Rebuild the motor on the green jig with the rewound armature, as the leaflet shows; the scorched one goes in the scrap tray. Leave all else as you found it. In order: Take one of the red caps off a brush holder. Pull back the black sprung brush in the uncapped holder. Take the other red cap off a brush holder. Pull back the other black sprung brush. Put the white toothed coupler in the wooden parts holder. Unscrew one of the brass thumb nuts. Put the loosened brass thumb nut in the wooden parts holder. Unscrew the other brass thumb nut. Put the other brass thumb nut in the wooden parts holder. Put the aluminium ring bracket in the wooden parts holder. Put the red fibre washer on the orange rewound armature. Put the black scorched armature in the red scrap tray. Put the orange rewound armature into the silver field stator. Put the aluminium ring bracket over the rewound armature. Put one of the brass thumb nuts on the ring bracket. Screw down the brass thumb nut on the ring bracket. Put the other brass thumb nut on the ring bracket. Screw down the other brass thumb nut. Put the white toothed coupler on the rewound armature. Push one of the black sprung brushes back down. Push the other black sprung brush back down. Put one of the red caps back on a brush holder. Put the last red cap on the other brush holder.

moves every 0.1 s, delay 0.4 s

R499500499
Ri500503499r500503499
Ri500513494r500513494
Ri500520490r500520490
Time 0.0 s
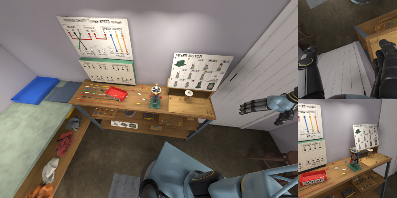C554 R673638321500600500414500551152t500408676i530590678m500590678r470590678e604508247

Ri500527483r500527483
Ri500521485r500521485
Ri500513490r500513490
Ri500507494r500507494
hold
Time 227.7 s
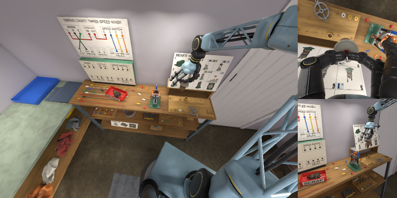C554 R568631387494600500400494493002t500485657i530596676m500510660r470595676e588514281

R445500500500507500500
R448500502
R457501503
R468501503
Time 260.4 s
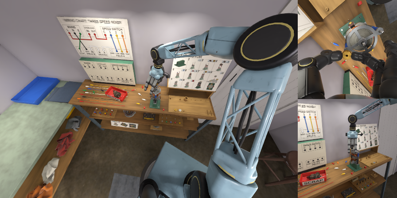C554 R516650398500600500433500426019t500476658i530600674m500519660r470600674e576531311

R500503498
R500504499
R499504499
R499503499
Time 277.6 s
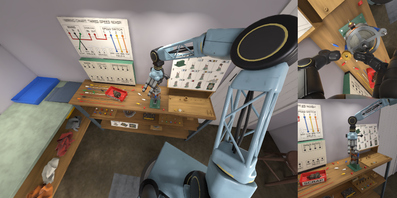C554 R516653398501600500432500426030t500472658i530624658m500525660r470622659e575532312

R500500499500506500500t500511495i500497502m500483492r500497502
R500500499500508500500t500519489i500494505m500471482r500495504
R500500499500519500500t500522487i500493506m500469479r500492506
R500499499500535500500t500517491i500492506m500475485r500491507
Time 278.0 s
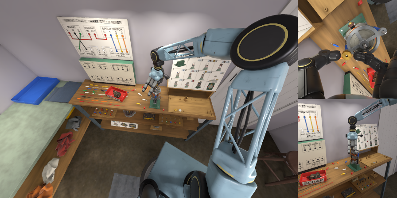C554 R516653398500600500431500427029t500472658i530624658m500524660r470624657e575532312

R499499499500545500500t500516493i500492506m500478488r500492505
R499499499500548500500t500512495i500492506m500482492r500494504
R500499499500549500500t500509496i500492505m500487494r500495503
R500500499500548499500t500506498i500492505m500492497r500493504
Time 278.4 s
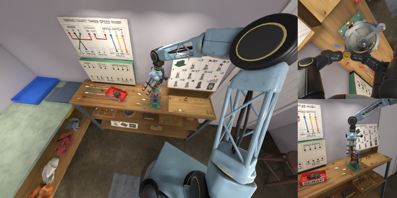C554 R516654398500600500420500439016t500477656i530619662m500517657r470614666e573531311

R499500499500547499500t500503499i500492505m500497499r500497501
R500500499500546499500t500502499i500493504m500498499
R500500499500546500500t500501500i500498501m500499500
R500500499501545500500i500503498m500499500
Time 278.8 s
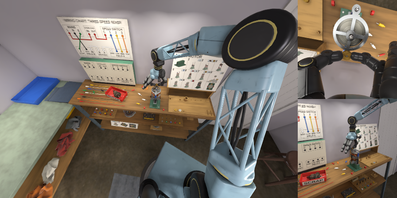C554 R517653398500600499400500505017t500477657i530609669m500518658r470605672e566528308

R500501499500530499500t500501500i500505496r500503498
R499501499500512499500i500506496m500500499r500507496
R499501500500502500500t500501499i500508495m500500499r500509494
R500500499i500508495r500509494
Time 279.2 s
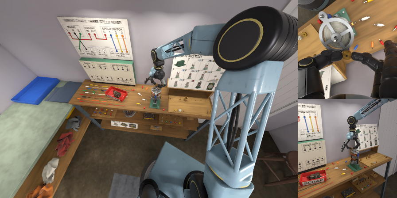C554 R517653398500600499427500568020t500477658i530601674m500519659r470602673e558526306

Rm500499500
R499501499500497500500t500501500i500499500m500499500r500499501
R499500499500493500500t500500501i500495503m500499500r500495504
R499500499500479500500t500499500m500501500
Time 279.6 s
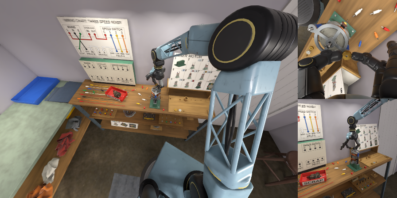C554 R517653399500600500448500585021t500476658i530608669m500520659r470608670e555525305

R499501499500463500500t500499500e518508510
R500501499500454500500t500499500m500502500
R500501499500453500500t500498500m500503500
R499500499500452500500t500497499m500503500
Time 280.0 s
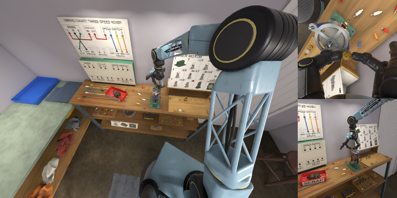C554 R517653399500600500444500583021t500476658i530610668m500520659r470611668e556525305

R499500498500452501500
R500501498500453501500i500504498r500504497
R500501498500453500500i500510493m500501500r500509493
R499500498500452500500t500501500i500512491r500510492
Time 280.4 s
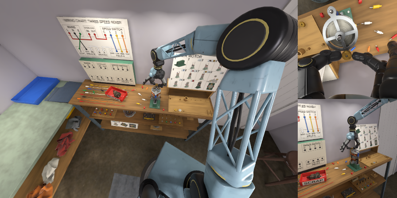C554 R516653398500600500406500535025t500474658i530607670m500522659r470608670e562527308

R500501499500453500500i500511491m500501501r500512491
R501501499500469501500i500508494m500501501r500509493
R500500499500488501500i500505496
Rr500502498
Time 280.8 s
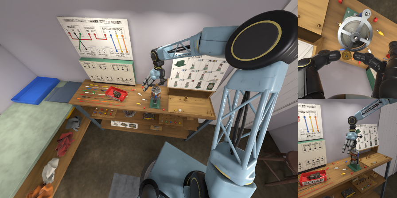C554 R516653398500600500406500465029t500472657i530612667m500524659r470611668e570530310

hold
Rt500501500m500499500
R499501499500502500500t500504500m500495500
R499501498500504499500t500504499i500502498m500492497r500502498
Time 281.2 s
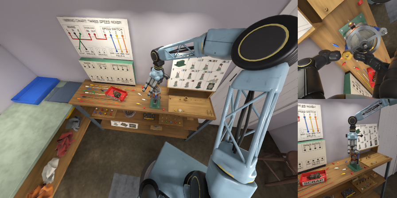C554 R517653398500600500432500427029t500472657i530625657m500525660r470623659e576532312

R499500498501506499500t500500501i500503497m500499500r500503497
R499500499501509500500t500501500m500498499r500503497
R500500499500523500500t500508496i500501499m500487494r500500499
R500501499500538500500t500514492i500497502m500478487r500496503
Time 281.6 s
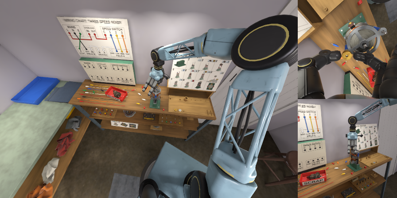C554 R516653398500600500431499427027t500474657i530621660m500524660r470622659e576532312

R499500499500546500500t500513493i500494505m500479488r500493505
R500499499500548500500t500512495i500493505m500482492r500494505
R500499500500548500500t500509497i500495503m500487495r500496503
R500499499500548499500t500506498i500496503m500491497r500498501
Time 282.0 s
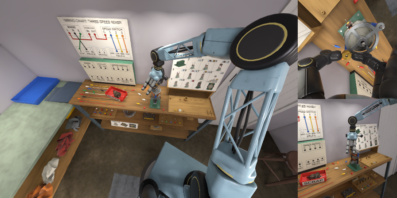C554 R516653398500600500419500442020t500476657i530620661m500519658r470621661e573531311

R500500499500547499500t500504498i500493504m500493497
R500500499500546500500t500503499m500495498r500499501
R500500499500546500500t500502499i500497502m500497499r500496502
R500500499500543499500t500502499i500498501m500498499r500498501
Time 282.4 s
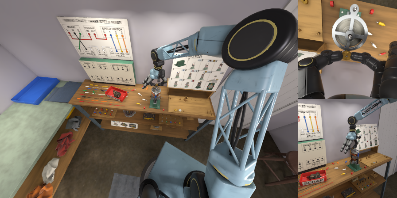C554 R516653398500600500400500499017t500477657i530612668m500517658r470610669e565528308

R500500499500527499500t500501499i500500499m500498499r500501499
Rt500501500i500504497r500502498
Ri500506496m500499500r500503498
Rt500501500i500507495r500505496
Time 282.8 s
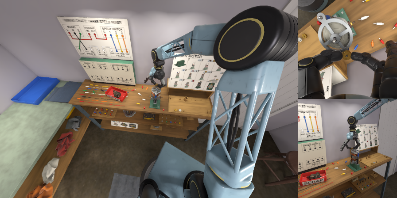C554 R517653399500600500429500570019t500476658i530605672m500518659r470607671e558526306

Rt500501500i500504497m500499500r500504497
R500501499500497500500t500501500i500499501r500499500
R499501499500491500500t500500499i500496503m500500499r500497503
R499501498500476500500t500499500m500501500
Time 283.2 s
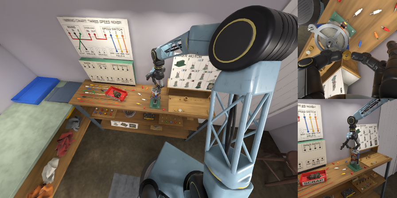C554 R517653399500600499448500585020t500476658i530607670m500519659r470607670e555525305

R500501498500461500500
R500501499500453501500t500498500m500502500r500498501
R499500499500452501500t500496500m500503500r500500499
R499500499501452500500t500495500m500504500r500500499
